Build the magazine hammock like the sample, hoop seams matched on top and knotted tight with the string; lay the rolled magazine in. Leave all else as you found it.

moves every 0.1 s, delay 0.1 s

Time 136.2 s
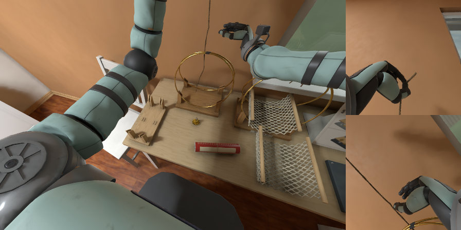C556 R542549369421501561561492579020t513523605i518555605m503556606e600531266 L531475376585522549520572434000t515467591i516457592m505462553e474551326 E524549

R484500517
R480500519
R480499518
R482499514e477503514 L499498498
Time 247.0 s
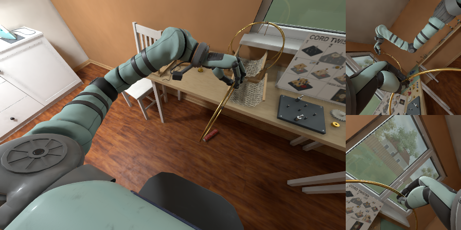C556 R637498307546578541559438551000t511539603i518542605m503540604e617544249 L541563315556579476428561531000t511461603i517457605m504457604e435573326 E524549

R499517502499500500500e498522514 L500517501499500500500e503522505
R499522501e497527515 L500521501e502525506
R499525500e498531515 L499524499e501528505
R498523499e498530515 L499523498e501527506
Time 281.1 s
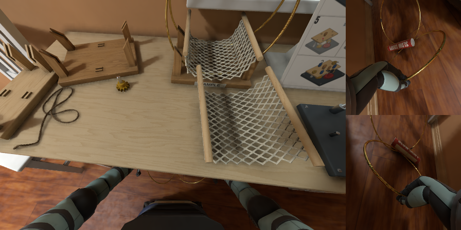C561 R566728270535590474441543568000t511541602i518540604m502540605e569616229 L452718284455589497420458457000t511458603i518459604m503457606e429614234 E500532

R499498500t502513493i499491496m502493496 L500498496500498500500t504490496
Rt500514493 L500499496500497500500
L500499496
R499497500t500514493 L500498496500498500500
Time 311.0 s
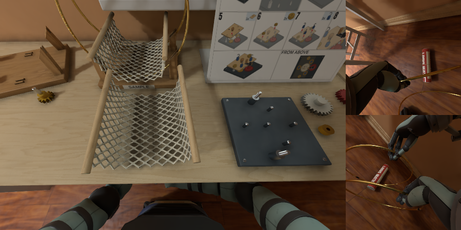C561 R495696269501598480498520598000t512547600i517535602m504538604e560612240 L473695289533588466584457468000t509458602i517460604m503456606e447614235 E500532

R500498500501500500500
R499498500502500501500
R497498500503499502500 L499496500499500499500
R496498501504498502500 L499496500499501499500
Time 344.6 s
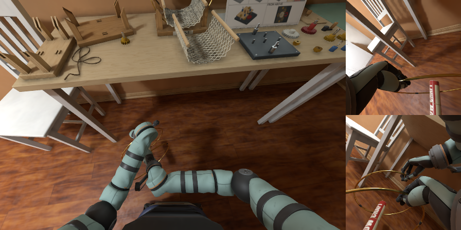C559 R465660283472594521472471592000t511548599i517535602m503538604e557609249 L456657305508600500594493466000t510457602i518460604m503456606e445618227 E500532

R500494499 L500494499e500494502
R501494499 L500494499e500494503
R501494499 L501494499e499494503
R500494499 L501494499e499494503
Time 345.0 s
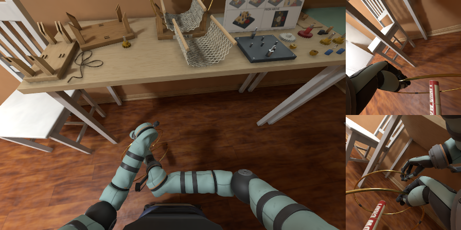C559 R465661284472594521472471592000t511548599i517535602m503538604e557610250 L456658306508600500594493466000t510457602i518460604m503456606e445618229 E500532

R500494500 L500493500e500494503
R500494500 L500493500e500493503
R500494499 L500493499e500493502
R501493499 L500493499e500493502
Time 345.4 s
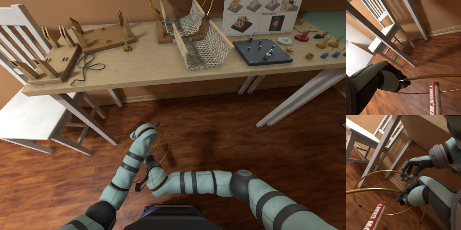C558 R465662286472594521472471592000t511548599i517535602m503538604e556610251 L456659308508600500594493466000t510457602i518460604m503456606e445619230 E500532

R501493499 L500493499e500493503
R500493499 L500493499e499493503
R500493499e498492501 L500493499e499492503
R500493499e499491501 L500493499e500492503
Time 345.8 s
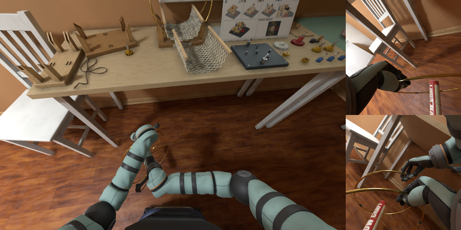C557 R465663288472594521472471592000t511548599i517535602m503538604e556610252 L455660310508600500594493466000t510457602i518460604m503456606e445619232 E500532

R500493499e499491500 L501492499e500492503
R501493499e499492500 L501492499e500492503
R501492499e499492500 L500492499e500492503
R500492499e499492499 L500493500e500491503
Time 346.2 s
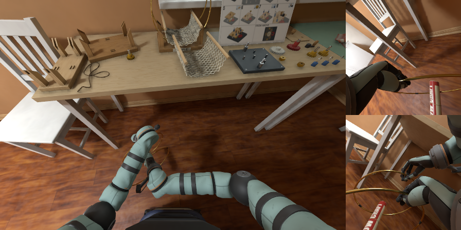C556 R465665290472594521472471592000t511548599i517535602m503538604e556610254 L456662312508600500594493466000t510457602i518460604m503456606e444620234 E500532

R500493499e498491499 L500493500e500491503
R500493500e498491500 L500492499e500491502
R500492500e499491500 L500492499e500492502
R501492499e499491500 L500492499e500491503
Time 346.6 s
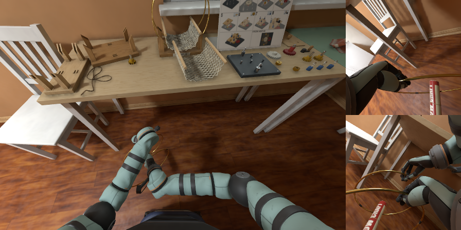C555 R465666291472594521472471592000t511548599i517535602m503538604e555610255 L456663314508600500594493466000t510457602i518460604m503456606e444619236 E500532

R501492499e499491500 L500491499e499491503
R500492499e498491499 L500491499e499491503
R500492499e498492499 L500492499e500491503
R501492500e499491500 L500492499e500491503
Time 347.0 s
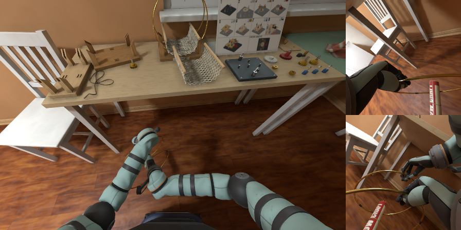C554 R465668294472594521472471592000t511548599i517535602m503538604e555611257 L456665316508600500594493466000t510457602i518460604m503456606e444620239 E500532

R501492500e499491500 L501492499e500491503
R501492499e498491499 L501492499e500491503
R500492499e498491499 L500492499e500491503
R500493499e498491499 L500492499e500491503
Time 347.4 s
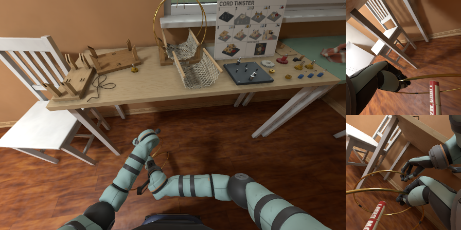C553 R465669296472594521472471592000t511548599i517535602m503538604e555610258 L456666318508600500594493466000t510457602i518460604m503456606e444620241 E500532

R501493499e498491499 L500492499e500491503
R501492499e499491499 L500491500e500491503
R500492499e498491499 L500491500e500491503
R500492499e498492499 L500492499e500491502
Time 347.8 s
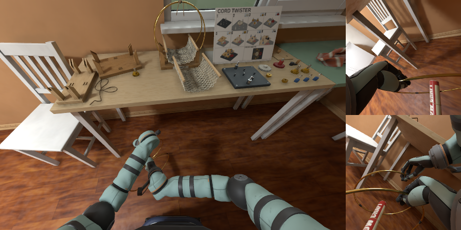C552 R465671298472594521472471592000t511548599i517535602m503538604e554611260 L456668321508600500594493466000t510457602i518460604m503456606e444620243 E500532

R500492499e498492500 L500492499e500491502
R501492499e498492500 L500492499e500491503
R501492499e498492500 L500492499e500491503
R500492499e498492499 L500492499e500491502
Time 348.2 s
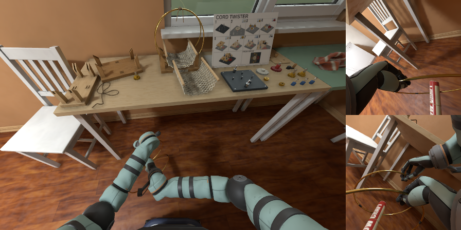C551 R465672300472594521472471592000t511548599i517535602m503538604e554611261 L456669322508600500594493466000t510457602i518460604m503456606e444620245 E500532

R500493500e498492499 L500492499e501492503
R501493500e498492500 L500492499e501492503
R501492499e499492500 L501492499e500492503
R500492499e498492499 L501492499e500492503
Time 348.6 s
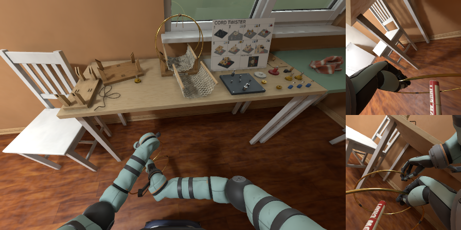C550 R465673302472594521472471592000t511548599i517535602m503538604e553611262 L456670324508600500594493466000t510457602i518460604m503456606e444621247 E500532

R500493499e498493499 L500493499e501492503
R501493499e498493500 L500493499e501492503
R501493499e499493500 L500493499e500492503
R500493499e498493500 L500492500e500492503
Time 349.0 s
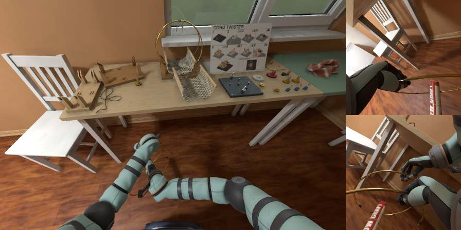C549 R465674304472594521472471592000t511548599i517535602m503537604e553612264 L456671326508600500594493466000t510457602i518460604m503456606e444621249 E500532

R500493499e498494500 L500493499e501493503
R500493499e498494500 L500493499e501493503
R500494499e498494499 L501493499e500493503
R501494499e498494499 L501493499e500493503
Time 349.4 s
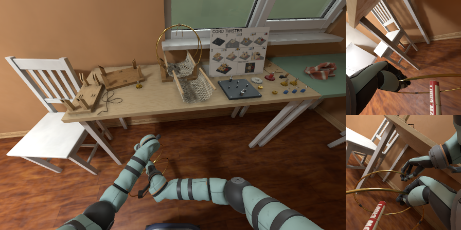C548 R465675305472594521472471592000t511548599i517535602m503537604e552611265 L456672328508600500594493466000t510457602i518460604m503456606e444620251 E500532

R501494500e499494500 L500494499e501493503
R501494500e499494500 L500494499e501494503
R500494499e499495500 L500494499e501494503
R500494499e499495500 L500494499e501494503
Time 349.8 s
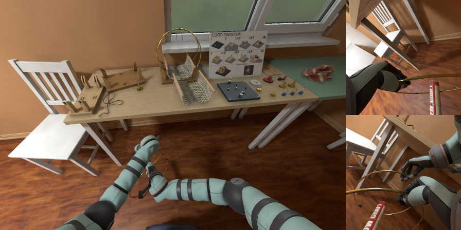C548 R465676307472594521472471592000t511548599i517535602m503537604e552611265 L456673329508600500594493466000t510457602i518460604m503456606e444620252 E500532

R501494499e499495500 L500494499e501494503
R501495499e499496500 L500494499e500495503
R501495499e499496500 L500494499e500495503
R500495499e499496500 L500494499e501495503
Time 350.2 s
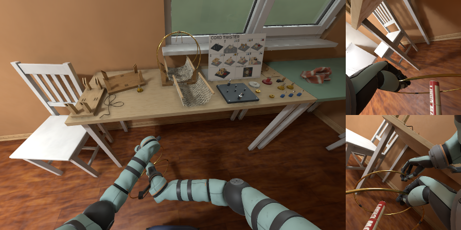C547 R465676308472594521472471592000t511548599i517535602m503537604e551611266 L456673330508600500594493466000t510457602i518460604m503456606e444620253 E500532

R500495499e499496500 Li499506497e501495503
R501495499e499497500 L501495499
Re499497501
R501496500 L500495499t500490495i499505498
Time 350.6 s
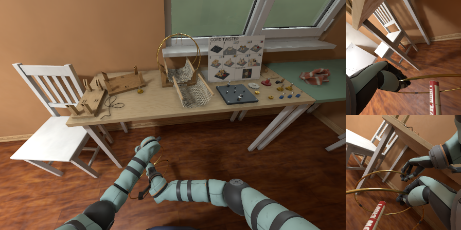C547 R465677309472594521472471592000t511548599i517535602m503537604e551612266 L456674331508600500594493466000t510457602i518461604m503456606e444620254 E500532

R500496500
R500496499 L500496499
R500496499 Lt500490496e501495503
R501496499 L501496499
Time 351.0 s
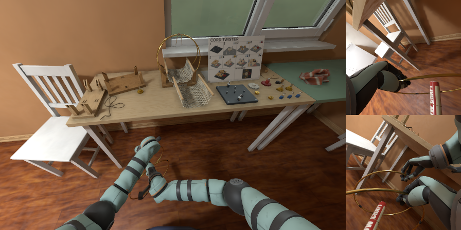C547 R465676309472594521472471592000t511548599i517535602m503537604e551611267 L456674331508600500594493466000t510458602i518460604m503456606e444620254 E500532

hold
L500497499
hold
hold
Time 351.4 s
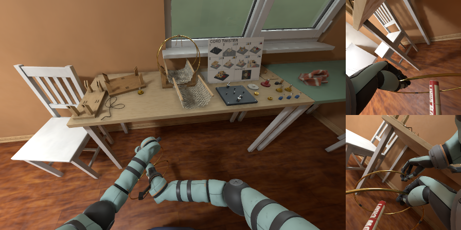C546 R465677309472594521472471592000t511548599i517535602m503537604e551611267 L456674331508600500594493466000t510457603i518460604m503456606e444620255 E500532

hold
hold
hold
hold
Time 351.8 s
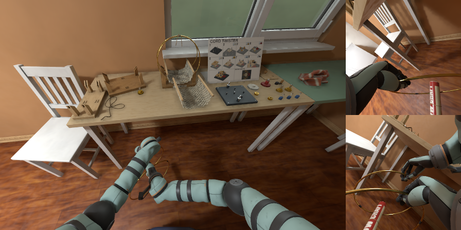C546 R465677309472594521472471592000t511548599i517535602m503537604e551611267 L456674331508600500594493466000t510457603i518460604m503456606e444620255 E500532

hold
hold
hold
hold
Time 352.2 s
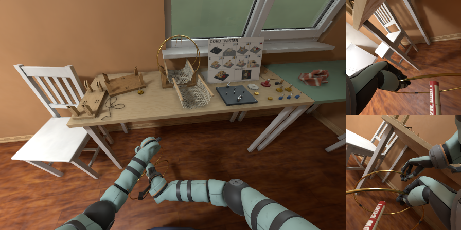C546 R465677309472594521472471592000t511548599i517535602m503537604e551611267 L456674331508600500594493466000t510457603i518460604m503456606e444620255 E500532

R500496499 L500496499
hold
hold
L501496499e504496502
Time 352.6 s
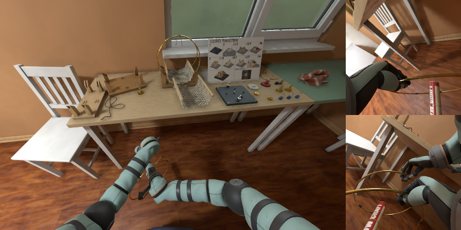C546 R465677309472594521472471592000t511548599i517535602m503537604e551611267 L456674331508600500594493466000t510457603i518460604m503456606e444620254 E500532

R501497499 Le505495502
R501496499 L500496499t500490495
hold
R500496499 L500496499
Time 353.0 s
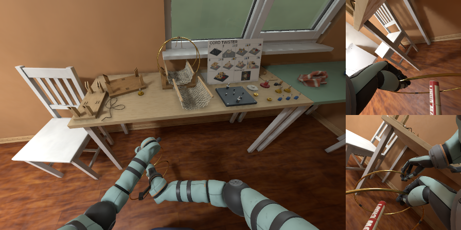C546 R465678310472594521472471592000t511548599i517535602m503537604e551611267 L456675332508600500594493466000t510457603i518460604m503456606e445620255 E500532

hold
R501496499 L501496499e505496502
R501496499 L501495499e506495502
R500496499 Le504495502
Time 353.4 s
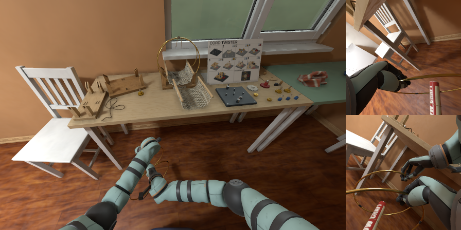C546 R465677310472594521472471592000t511548599i517535602m503537604e551612267 L456675332508600500594493466000t510457602i518460604m503456606e446620255 E500532

R500496499 L500496499
hold
R501496500 L500495499
R501495499 L500495499
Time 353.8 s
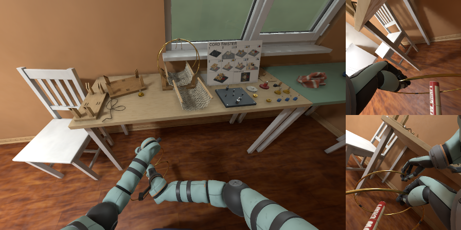C546 R465678311472594521472471592000t511548599i517535602m503537604e550611268 L456675333508600500594493466000t510457602i518460604m503456606e446620255 E500532

R500495499e498495499 L500495499e503494502
R500495499e497494499 L500495499e504492503
R500495499e498494499 L501495499e502493503
R501496499e499497500 L501496499e502496503
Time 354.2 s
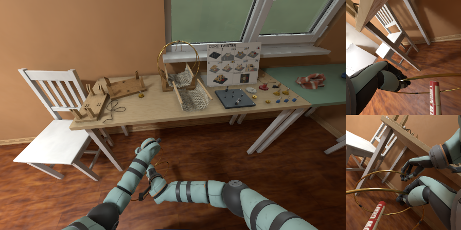C545 R465678312472594521472471592000t511548599i517535602m503537604e550612268 L456675334508600500594493466000t510457602i518460604m503456606e447620256 E500532

R501495499e499496500 L500495499e502496502
R501495499e499496500 L500494499e502496502
R500495499e498496500 L500494499e502495502
R500495499e498496500 L500495499e502495503
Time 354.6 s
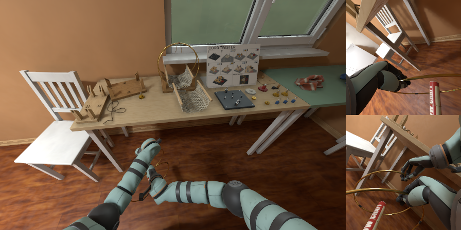C545 R465679312472594521472471592000t511548599i517535602m503537604e550612269 L456676334508600500594493466000t510457602i518460604m503456606e448620256 E500532

R500495499e499496500 L500495499e501495502
R501495499e499496500 L500494499e502495502
R501495499e499496500 L500494499e502495502
R501494499e499495500 L501494499e502495503
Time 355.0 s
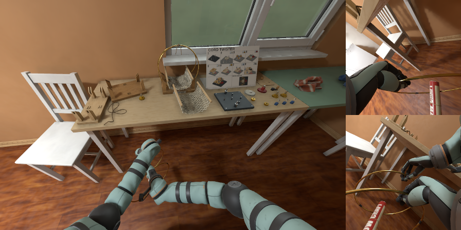C545 R465679313472594521472471592000t511548599i517535602m503537604e550612269 L456676336508600500594493466000t510457602i518460604m503456606e448620257 E500532

R500494499e499496500 L501494499e502495503
R500494500e498495500 L500494499e502494502
R501495500e498495500 L500494499e502494502
R501494499e499495500 L500494499e501494503
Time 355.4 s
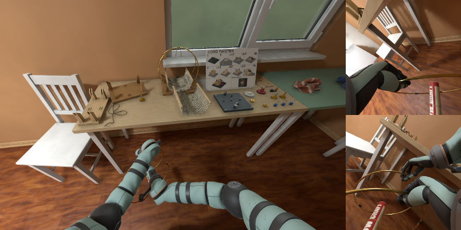C544 R465679314472594521472471592000t511548599i517535602m503537604e549612270 L456676337508600500594493466000t510457602i518460604m503456606e449620258 E500532

R501494498e499495500 L500494499e501494503
R500494499e498495500 L500494499e502494502
R500494500e498495500 L501493499e502494502
R501494499e499495500 L500493499e501494503
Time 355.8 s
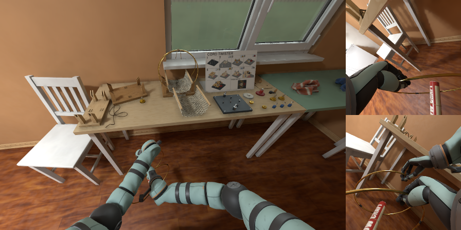C544 R465680315472594521472471592000t511548599i517535602m503537604e549612271 L456677338508600500594493466000t510457602i518460604m503456606e450620259 E500532

R501494499e499495499 L500493499e501493503
R500494499e498495499 L500494499e501493503
R500493499e498495500 L500494499e502493503
R500493499e499494500 L500493499e502493502
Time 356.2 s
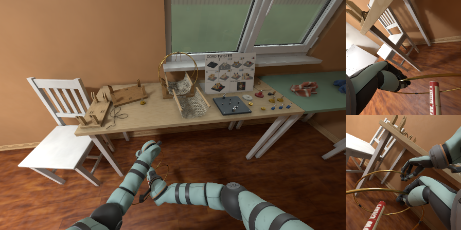C543 R465680317472594521472471592000t511548599i517535602m503537604e549612271 L456678339508600500594493466000t510457602i518460604m503456606e450620260 E500532

R501493499e498494500 L501493499e501493502
R501494499e498494499 L501493499e501493503
R500494499e498495499 L500493499e501493502
R500493499e498495499 L500493499e502493502
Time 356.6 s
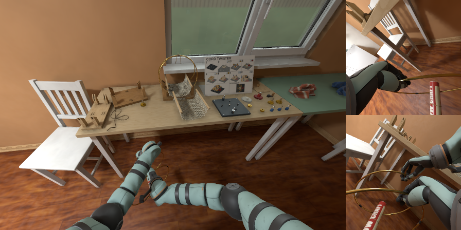C542 R465681318472594521472471592000t511548599i517535602m503537604e548612272 L456678340508600500594493466000t510457602i518460604m503456606e451620261 E500532

R501493499e499494500 L500493499e502493502
R501493499e498494500 L501493499e501493502
R501493499e498494499 L501493499e501493502
R500493499e498494499 L500492499e501492502
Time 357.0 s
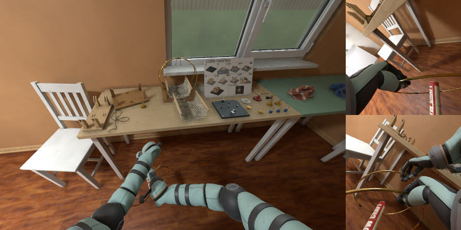C542 R465681319472594521472471592000t511548599i517535602m503537604e548612273 L456678341508600500594493466000t510457602i518460604m503456606e451619262 E500532

R500493499e498494499 L500492499e501492502
R501493499e498494500 L500493499e501492502
R501493499e498494500 L500493499e501492502
R501493499e498494499 L500492499e501492502
